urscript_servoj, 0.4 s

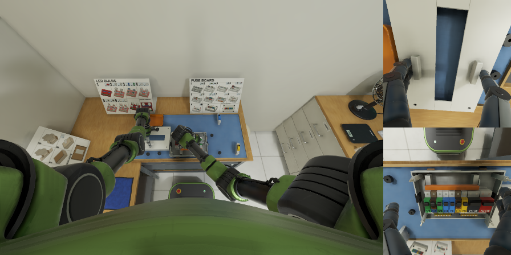R joints -42 7 80 -34 -110 -59, 407 -10 136, 0 -1 -100, -10 100 -1, 126, tips 0 -96 131, 12 95 133, -12 95 133. L joints 10 29 34 -6 -102 -9, 507 309 61, 0 0 -100, -100 -1 0, 126, tips 0 72 146, 12 -74 146, -12 -74 146. Torso joints 841. Base. Head 0 63. Camera 97 1 1027, 45 0 -89, 0 -100 0
servoj([-0.7267, 0.1254, 1.3907, -0.5910, -1.9127, -1.0290]) # right
rq_move(0) # right
set_thumb([0.000, -0.096, 0.131]) # right
set_index([0.012, 0.095, 0.133]) # right
set_middle([-0.012, 0.095, 0.133]) # right
servoj([0.1785, 0.5074, 0.5938, -0.1095, -1.7869, -0.1593]) # left
rq_move(0) # left
set_thumb([0.000, 0.072, 0.146]) # left
set_index([0.012, -0.074, 0.146]) # left
set_middle([-0.012, -0.074, 0.146]) # left
set_torso([0.841])
set_base([0.000, 0.000, 0.0000])
set_head([0.0006, 1.0984])

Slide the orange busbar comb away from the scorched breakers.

servoj([-0.7520, 0.1621, 1.2823, -0.5646, -1.8639, -0.9653]) # right
set_middle([-0.012, 0.095, 0.132]) # right
servoj([0.1787, 0.5057, 0.5967, -0.1101, -1.7885, -0.1606]) # left
set_thumb([0.000, 0.082, 0.141]) # left
set_index([0.012, -0.081, 0.142]) # left
set_middle([-0.012, -0.082, 0.142]) # left
set_head([0.0017, 1.0975])
